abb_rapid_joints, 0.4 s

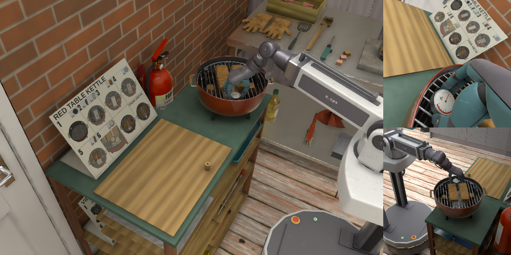R joints 21 96 21 30 -72 -54, 607 -106 1051, 2 1 -100, 86 50 2, 40, tips 15 18 122, 24 72 123, 6 73 123, -8 28 64, -17 31 57. Torso joints 697. Base. Camera 315 977 1981, 29 -64 -71, -91 -42 1
MoveAbsJ [20.8,95.9,21.1,30.2,-72.3,-54.3], vmax, fine, tool0;
g_MoveTo 39.8;
Set_thumb [14.5,17.7,122.0];
Set_index [24.0,72.2,122.9];
Set_middle [5.9,72.7,122.9];
Set_ring [-7.6,28.5,64.1];
Set_little [-17.1,31.0,56.5];
Set_torso [697.5];
Set_base [0.0,0.0,0.0];

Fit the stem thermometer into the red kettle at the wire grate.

MoveAbsJ [20.8,95.8,20.6,30.2,-72.2,-54.3], vmax, fine, tool0;
g_MoveTo 43.3;
Set_thumb [14.4,15.8,122.2];
Set_index [24.0,74.1,123.1];
Set_middle [5.9,74.6,123.1];
Set_little [-15.9,31.3,56.8];
